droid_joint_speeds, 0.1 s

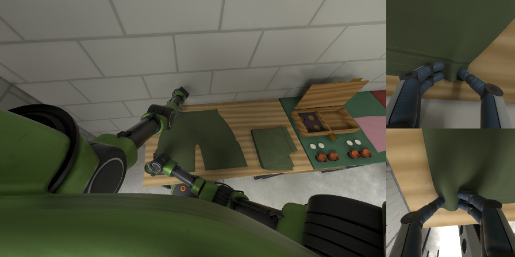R joints -73 11 74 27 -55 134, 187 275 18, 0 0 -100, 33 -94 0, 24, tips 0 -20 146, 12 21 146, -12 21 146. L joints 2 43 23 -38 -82 -61, 636 303 18, 0 0 -100, -33 94 0, 26, tips 0 23 145, 12 -20 146, -12 -20 146. Torso joints 725. Base. Camera 94 17 912, 45 11 -89, 25 -97 0

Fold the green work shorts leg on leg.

[0.02, -0.03, 0.04, 0.01, -0.02, -0.02, 0.87, 0.000, 0.013, 0.000, 0.000, -0.012, -0.001, 0.000, -0.012, -0.001, -0.01, -0.04, 0.10, 0.01, -0.06, -0.04, 0.84, 0.000, -0.024, 0.001, 0.000, 0.000, 0.000, 0.000, 0.000, 0.000, 0.000, 0.000, 0.000, 0.00]
